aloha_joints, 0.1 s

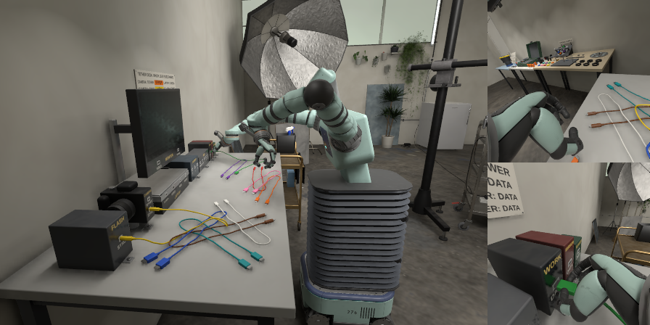R joints 113 41 -111 67 -146 84 -38, 767 -227 51, 69 6 -72, 6 -100 -3, 6, tips 15 26 91, 15 50 91, 5 38 52. L joints 150 81 -136 118 -135 139 -31, 436 408 145, 29 41 -87, 82 -57 0, 10, tips 14 -23 90, 15 -56 92, 5 -37 62. Torso joints 132. Base. Camera 393 1304 423, 11 -96 -27, -99 -11 -2
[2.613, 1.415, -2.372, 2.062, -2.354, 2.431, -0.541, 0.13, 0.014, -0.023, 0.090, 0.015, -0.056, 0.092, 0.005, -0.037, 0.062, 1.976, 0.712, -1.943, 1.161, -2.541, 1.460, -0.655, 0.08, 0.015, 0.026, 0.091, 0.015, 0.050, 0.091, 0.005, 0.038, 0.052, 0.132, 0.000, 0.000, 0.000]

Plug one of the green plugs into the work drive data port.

[2.607, 1.411, -2.369, 2.055, -2.352, 2.427, -0.541, 0.13, 0.015, -0.023, 0.090, 0.014, -0.056, 0.091, 0.005, -0.037, 0.062, 1.961, 0.682, -1.932, 1.092, -2.523, 1.445, -0.678, 0.00, 0.019, 0.049, 0.076, 0.021, 0.029, 0.074, 0.005, 0.038, 0.052, 0.132, 0.000, 0.000, 0.000]
